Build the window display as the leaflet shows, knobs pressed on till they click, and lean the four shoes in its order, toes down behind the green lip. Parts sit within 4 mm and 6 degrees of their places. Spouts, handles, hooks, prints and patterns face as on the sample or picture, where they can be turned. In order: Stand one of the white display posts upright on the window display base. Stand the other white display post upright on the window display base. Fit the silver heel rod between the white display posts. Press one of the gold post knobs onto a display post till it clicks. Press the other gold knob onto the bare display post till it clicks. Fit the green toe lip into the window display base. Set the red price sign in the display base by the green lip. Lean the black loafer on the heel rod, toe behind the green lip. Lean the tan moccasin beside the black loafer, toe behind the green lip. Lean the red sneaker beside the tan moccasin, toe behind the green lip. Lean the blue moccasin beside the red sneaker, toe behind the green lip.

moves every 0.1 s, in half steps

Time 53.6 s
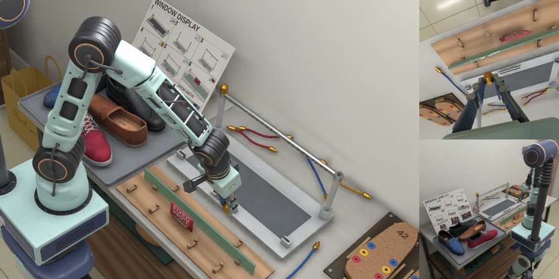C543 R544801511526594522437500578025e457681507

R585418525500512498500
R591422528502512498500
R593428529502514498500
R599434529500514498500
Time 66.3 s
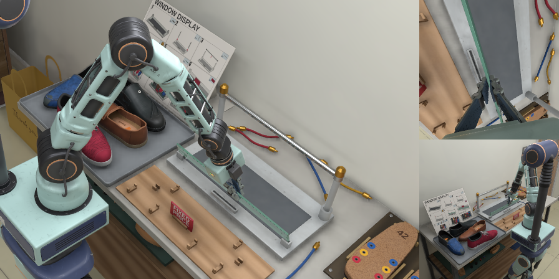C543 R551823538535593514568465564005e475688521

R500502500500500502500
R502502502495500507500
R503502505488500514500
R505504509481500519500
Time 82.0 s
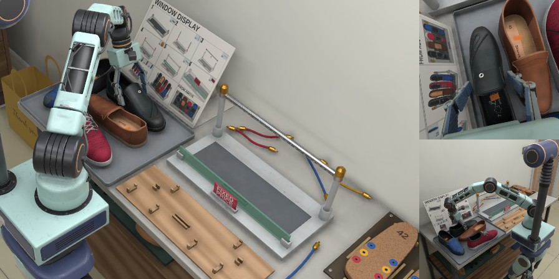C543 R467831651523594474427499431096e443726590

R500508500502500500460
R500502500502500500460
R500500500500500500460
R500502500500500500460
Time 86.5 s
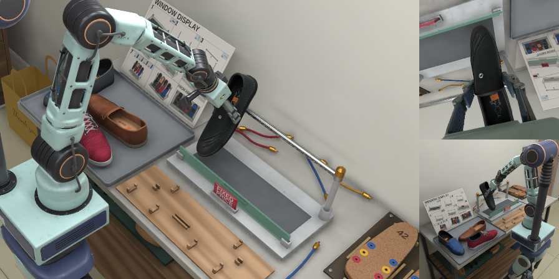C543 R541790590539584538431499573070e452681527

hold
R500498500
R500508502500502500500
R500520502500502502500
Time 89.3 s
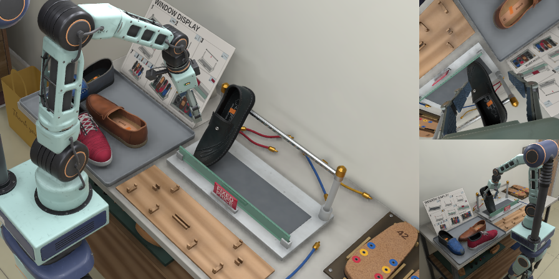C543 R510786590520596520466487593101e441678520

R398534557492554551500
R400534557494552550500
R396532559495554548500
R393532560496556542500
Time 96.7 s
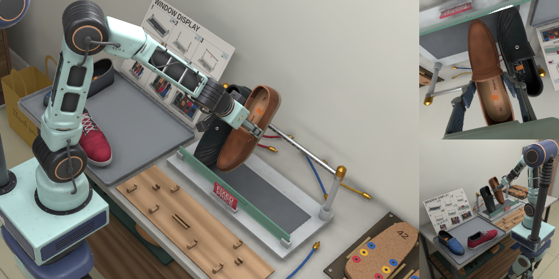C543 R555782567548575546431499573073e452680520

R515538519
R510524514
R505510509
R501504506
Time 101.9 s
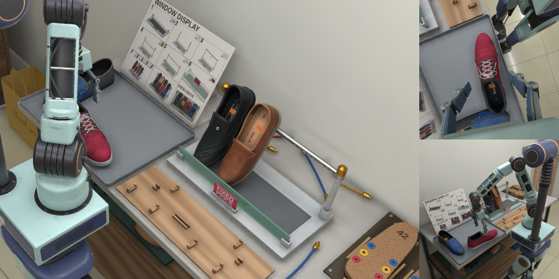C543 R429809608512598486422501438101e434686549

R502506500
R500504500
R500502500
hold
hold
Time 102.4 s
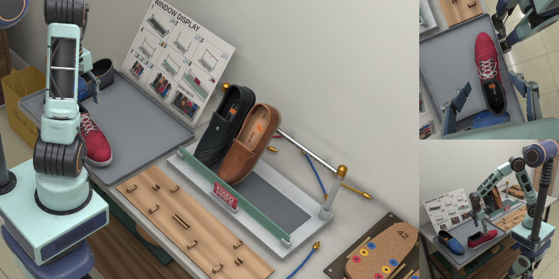C543 R429810608511598487422501438101e434686550

R502506500
R502514500500502500500
R502528500
R502540500500502502500
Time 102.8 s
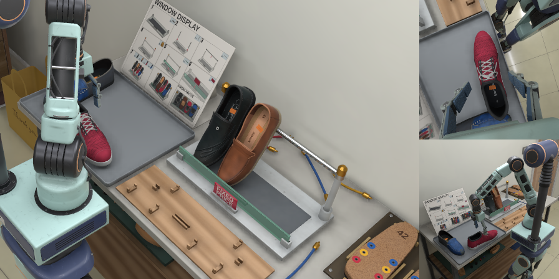C543 R430813608511598486421501438101e435687552

R502550500
R502556500500502500500
R500556500
R500550500
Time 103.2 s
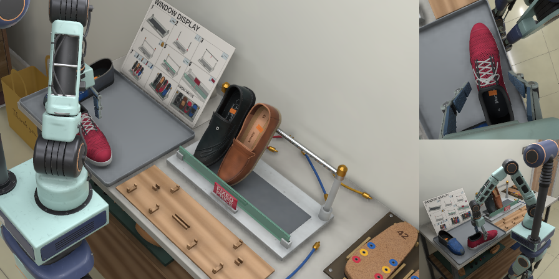C543 R430826608511598486420500440101e435692560

R500540500
R500530500
R500516500
R500506500500500500460
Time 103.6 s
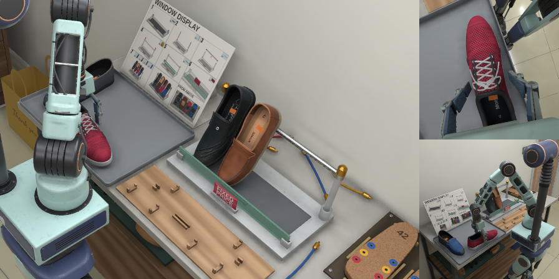C543 R430832608511598486420500439101e435695564

R500502500500500500460
R500502502500500500460
R500502500500500500460
R500502500500500500460
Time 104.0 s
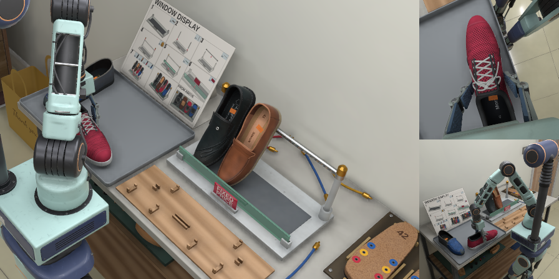C543 R430832608511598486420500439078e435695564

R500502500500500500490
R500502500500500500490
R500504500500500500490
R500504500500500500490
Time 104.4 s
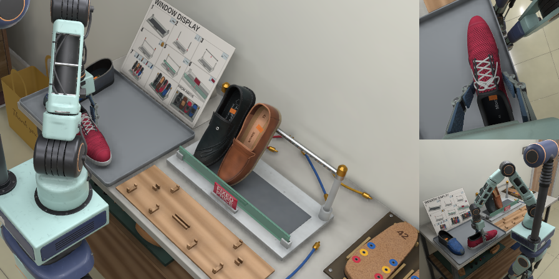C543 R430832608511598486420500439072e435695564

R500504500500500500490
R500504500500500500490
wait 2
R500492500
R500478500
R500454500
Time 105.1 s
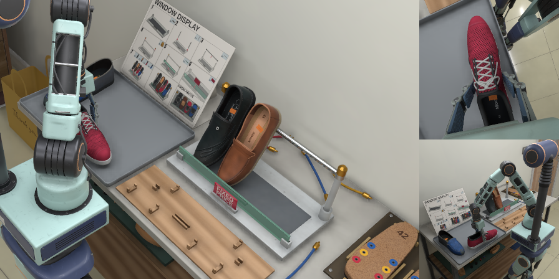C543 R430830608511598486420500439072e435694563

R500432500
R504418499502502500500
R511412496504504503500
R526422486507510507500
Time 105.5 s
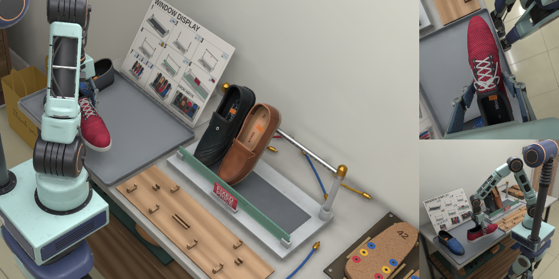C543 R431813608510599488420500441072e436687551

R548436475512518512500
R572454465517528519500
R592466456523536524500
R603474451525540524500
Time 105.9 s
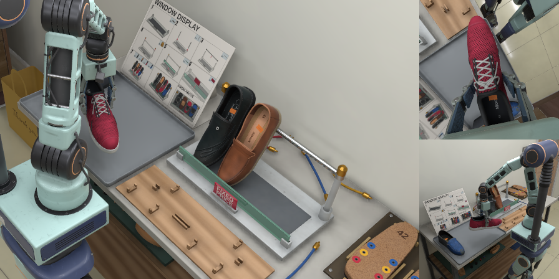C543 R446802600494600501409495458072e438679530

R607478450525542522500
R607480450523542520500
R611478448521544519500
R611478448519544519500
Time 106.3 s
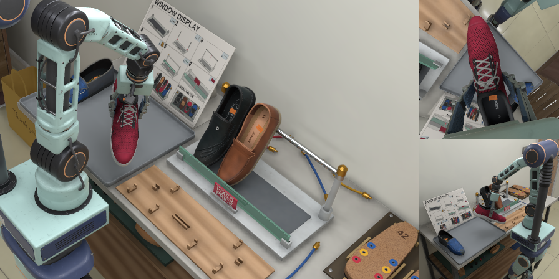C543 R470797589481595525402484487072e438678518

R611478448520544517500
R609478448516544513500
R612478446513546510500
R609480448511546508500
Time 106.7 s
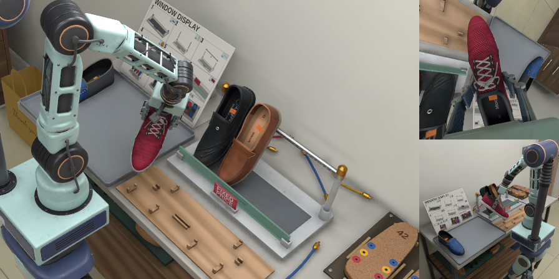C543 R494792577483588544405473518072e442678516

R613480449510546504500
R611480448506546499500
R611478448505546495500
R609478448504544490500
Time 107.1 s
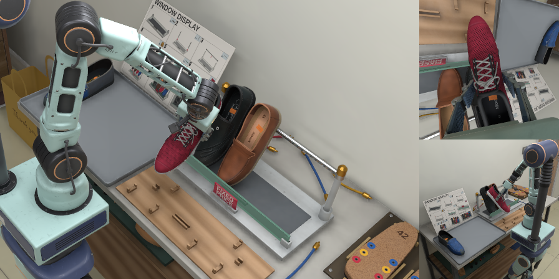C543 R519788566500585553417470548072e447679516

R612478446502540486500
R614478445503534482500
R613478447503528478500
R613478451502522472500
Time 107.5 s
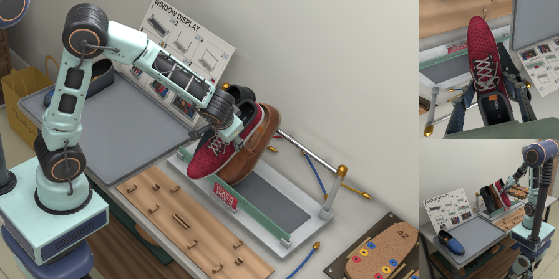C543 R541783555521583552429476566072e452680516

R608478458501514470500e528508512
R602484469499508467500
R591494486496504471500
R573510501497502477500
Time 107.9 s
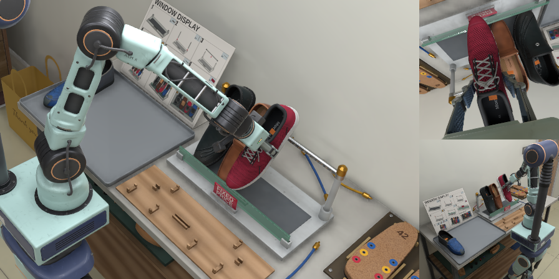C543 R566780546545575549432494573072e460682519

R554526516498500484500
R537536524
R524536526
R513528520
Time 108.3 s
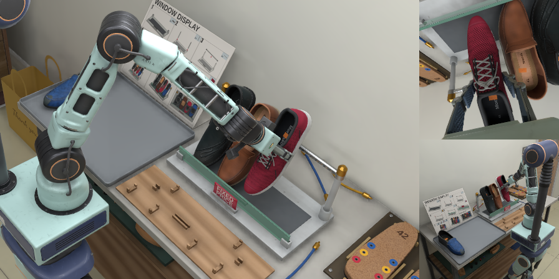C543 R576787550550572548432499573072e469686522

R506516511
R501508506
R501502504
hold
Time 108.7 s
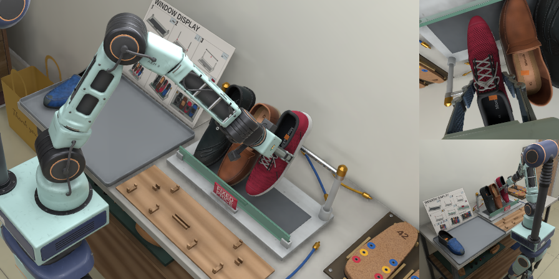C543 R577789551550572548431499573072e472687523

hold
hold
R500510500
R500522502498500502500
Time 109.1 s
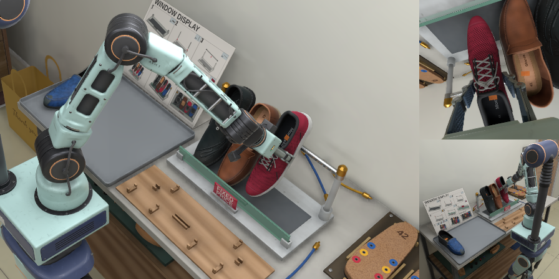C543 R577791551550572548431499573072e472687524

R500528502
R498526500
R497524495
R495520495
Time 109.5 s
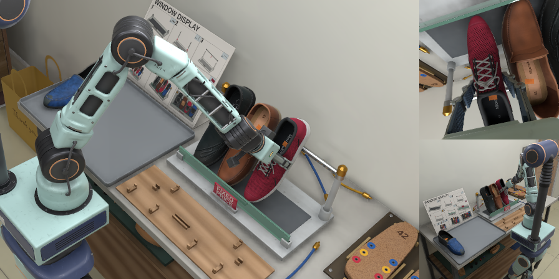C543 R577797551550572547431500573072e475689524

R494518497
R494514497
R495510495
R497508495498500502514
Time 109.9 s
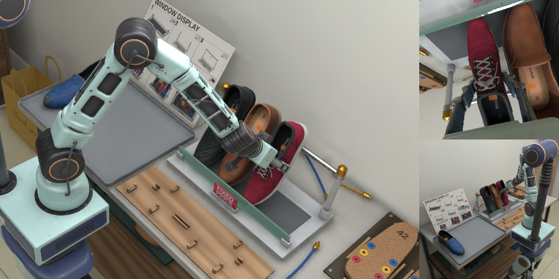C543 R576800551551572548432500573072e477690524

R498506498
R498504498
R498502500
hold
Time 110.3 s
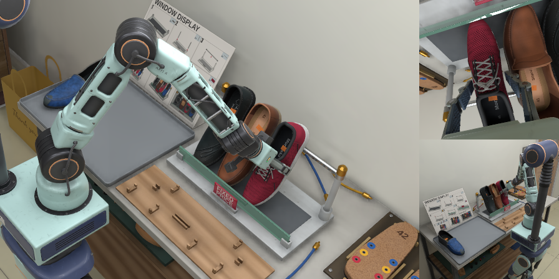C543 R576800551550573547431500573086e477690524

hold
hold
R497490495
R489478490
R480462483
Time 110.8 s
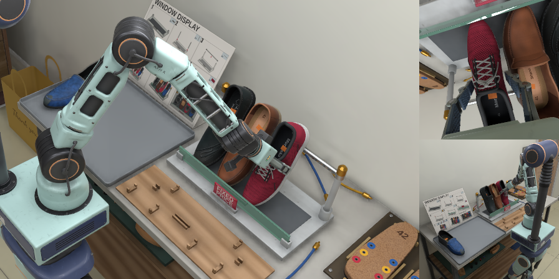C543 R575798550550573547431500573086e475689523

R475448476
R467440477500500502500
R460438486497500504500
R448448506497500504500
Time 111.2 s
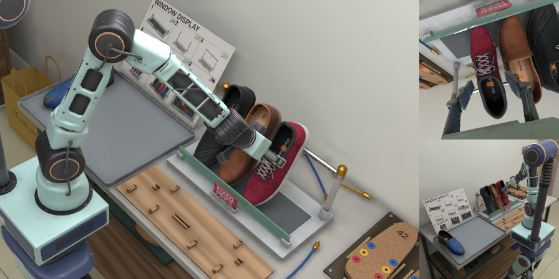C543 R568786545549574547432500573086e462683519

R441464531495500505515
R432482560493498509500
R427494580493498509500
R426502588491498509500
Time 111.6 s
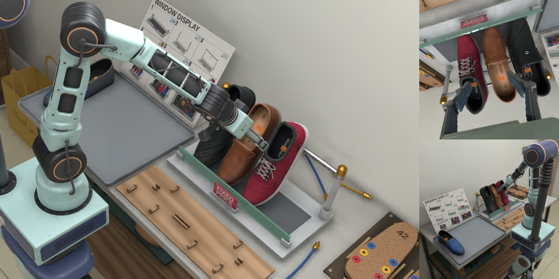C543 R553781557545578543431499573101e448679517

R421504591490498511500
R421506591490500511500
R419506589490500511500
R417506588492500511500
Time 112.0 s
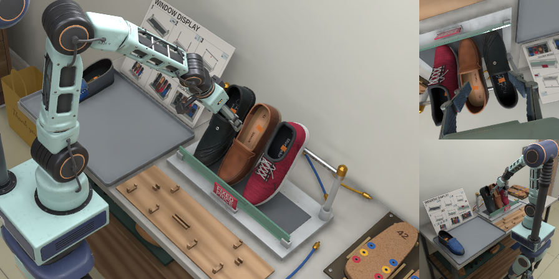C543 R536782577539584537431500572101e442678516

R418506586492500513500
R416508584490498513500
R414512582490498511500
R412512584492500511500
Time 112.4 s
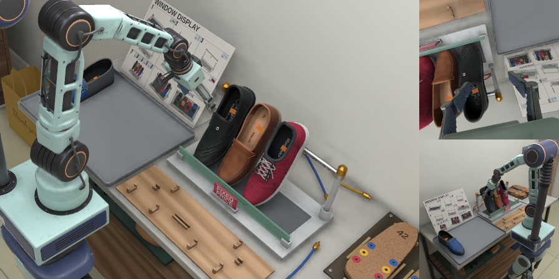C543 R520784594532589532430500572101e441678520

R412512582492500511500
R413514580490500511500
R409516579490498511500
R407516577492498511500
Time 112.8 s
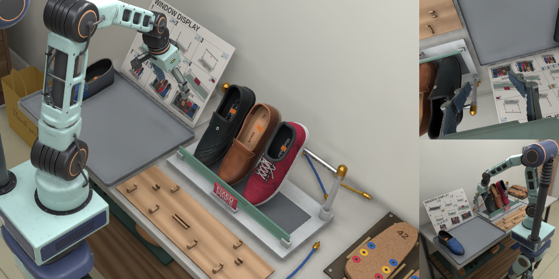C543 R498787614525594524430500571101e442680530

R407516575493498509500
R405518574493498509500
R404520574492498511500
R404520570490500511500
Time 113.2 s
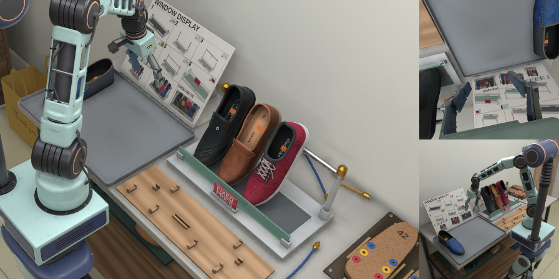C543 R477791631518597518429500571101e442684543

R402522568490500511500
R403522566492498511500
R401522566492498511500e477536567
R403524564493498509500e475542569
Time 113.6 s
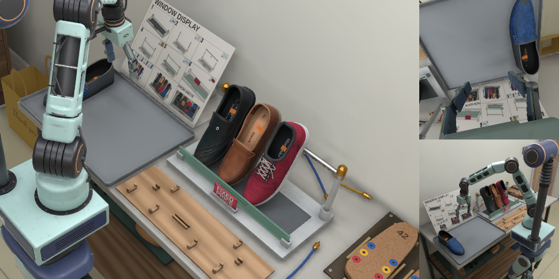C543 R456795646510599510429500571101e439691559

R401526566493498509500
R403524564493500509500
R406524560493500509500
R415528552495498509500
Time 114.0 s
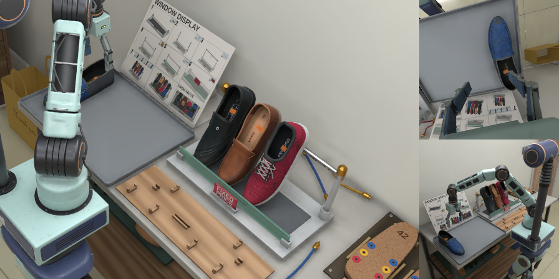C543 R434801660504600503429501570101e433703574

R431532542495498507500
R455530527
R473526518499500504500
R489518508
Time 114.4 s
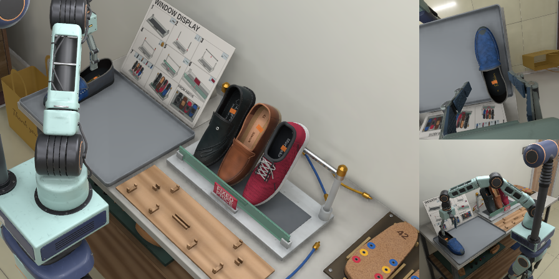C543 R423807667501600500428501570101e430713583

R497512504
R500506500
R500502500
hold
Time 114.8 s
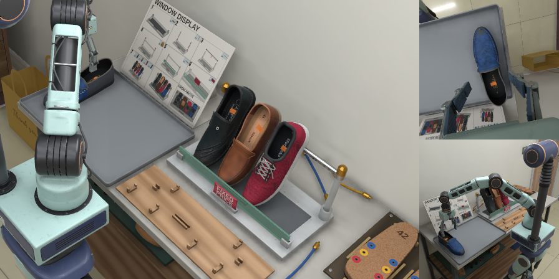C543 R422809667500600500428500570101e430714583

hold
R500508500
R500516500
R500528500
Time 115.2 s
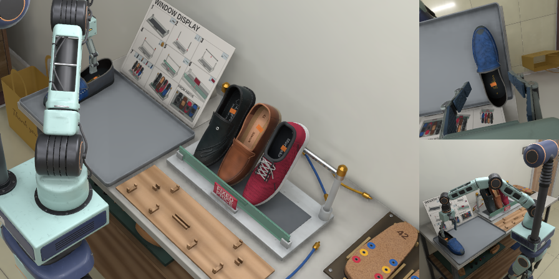C543 R422811667500600500428500570101e430714584

R500540500500498498500
R500552500
R500558502
R502556502
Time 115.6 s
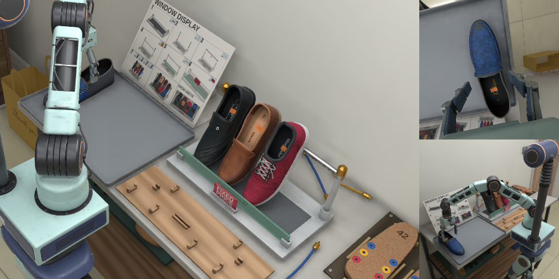C543 R422823667501600500428501569101e429718586

R500552500
R500540498
R500530498
R500518500
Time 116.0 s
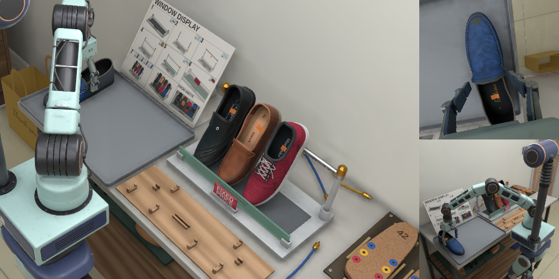C543 R422831667501600500428501569101e429722589

R500508502500500500460
R500502500500500500460
R500502500500500500460
R500502500500500500460
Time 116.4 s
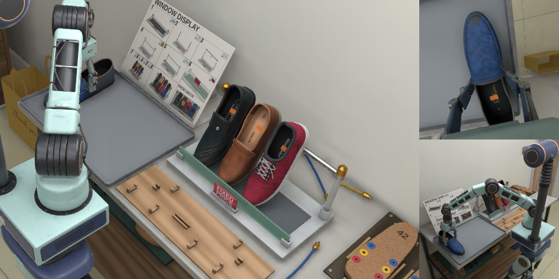C543 R422832668501600500428500569083e429723589

R502504498500500500490
R502504498500500500490
R502506500498500500490
R502506500498500500490
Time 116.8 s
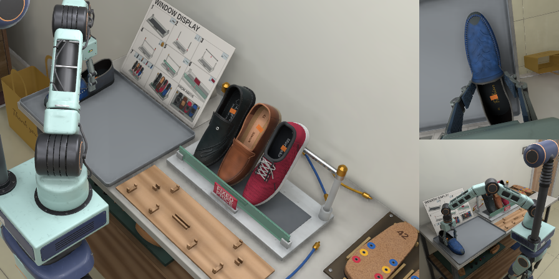C543 R422831668501600500427500569075e429723589

R502506500500500500490
R502506498500500500490
R502506498500500500490
R502506498500500500490
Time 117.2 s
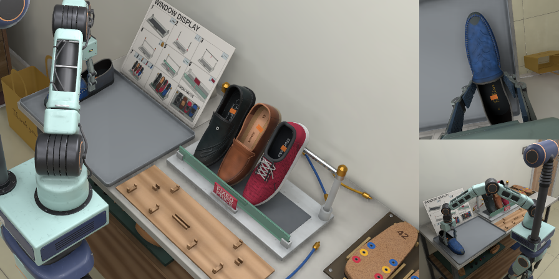C543 R422831667500600501427500569073e429722589

hold
R500500500
R500488500
R502466498
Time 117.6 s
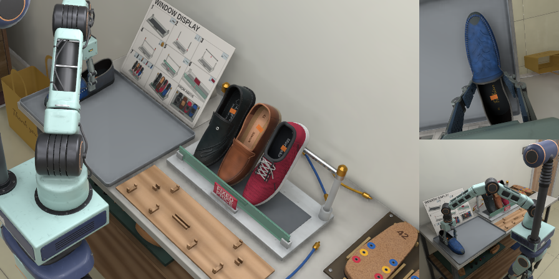C543 R423830667501600500427500569073e429722589

R504442499
R517424493
R533416483502500502500
R553414472501500504500
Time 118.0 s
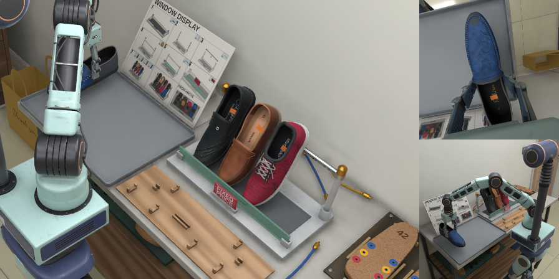C543 R428813665499600501428499569073e432713583

R571418462501502504500
R581422458501502504500
R588422453501500504500
R591424449502500502500
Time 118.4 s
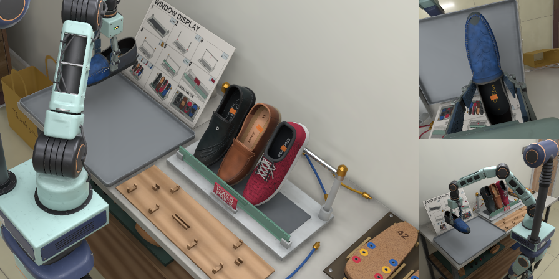C543 R443798656496600503428495569073e441701571

R591426449504502501500
R591428449506502501500
R593430448506500501500
R593432446506500499500
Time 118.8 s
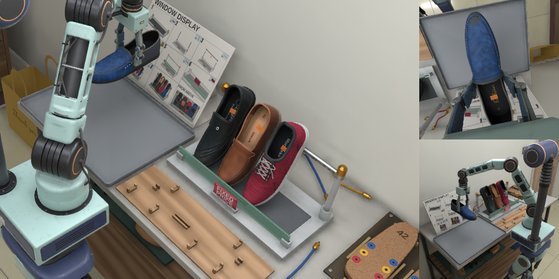C543 R466781643495600508428491569073e447691557

R591434445507502497500
R592436443507502495500
R594440440507502495500
R595444436509502497500
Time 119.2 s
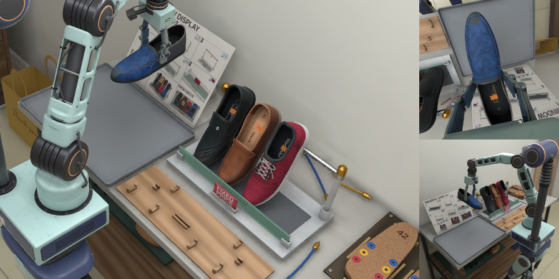C543 R486767630498599515429488569073e449685544

R595448434509502495500
R593452433509502493500
R594456432509502493500
R594460430507502493500
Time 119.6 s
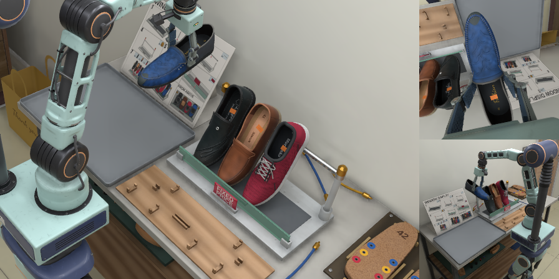C543 R507757614502598522429486569073e450682533

R595466426507504493500
R595470422507504493500
R593474419509502493500
R594478417509502491500
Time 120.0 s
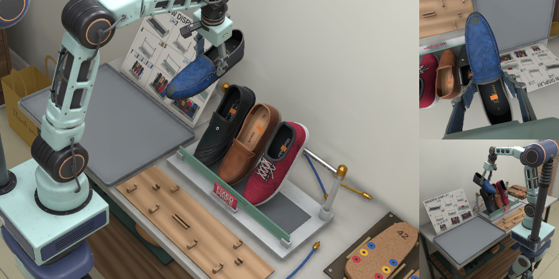C543 R528751597507596529430484569073e451681527

R592484417508504489500
R592490415508504489500
R590494415507504491500
R589498411505504491500
